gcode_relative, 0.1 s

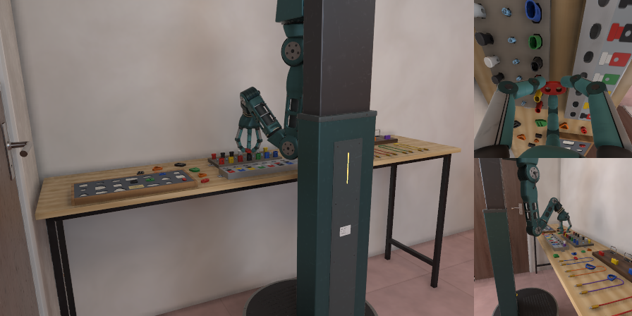R 356 62 81, 10 1 -100, -85 52 -8, 31, tips 0 -23 152, 21 12 152, -21 12 152. Base. Camera -1042 831 426, 87 -44 -24, -46 -89 -3

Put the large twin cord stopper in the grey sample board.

G91 G1 X-2.0 Y27.5 Z0.3 A-0.1 B0.1 C6.7 S27.8
